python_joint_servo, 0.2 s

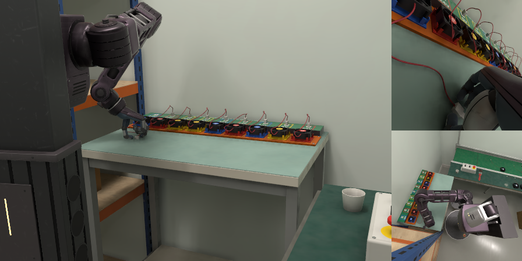R joints 104 0 -143 112 79 -76 163, 406 -85 -2, -9 -11 -99, 58 -81 4, 12, tips 14 22 91, 14 57 92, 5 37 62, -8 34 56, -18 33 50. Torso joints 621. Base. Camera -884 -584 379, 94 22 -25, 22 -98 -3
arm.servo_j([1.818, 0.006, -2.492, 1.960, 1.371, -1.326, 2.843])
arm.gripper.move(0.012)
arm.move_thumb(0.014, 0.022, 0.091)
arm.move_index(0.014, 0.057, 0.092)
arm.move_middle(0.005, 0.037, 0.062)
arm.move_ring(-0.008, 0.034, 0.056)
arm.move_little(-0.018, 0.033, 0.050)
torso.move(0.621)
base.move(0.000, 0.000, 0.000)

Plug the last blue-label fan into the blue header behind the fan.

arm.gripper.move(0.005)
arm.move_thumb(0.015, 0.027, 0.091)
arm.move_index(0.015, 0.052, 0.092)
arm.move_ring(-0.008, 0.034, 0.055)
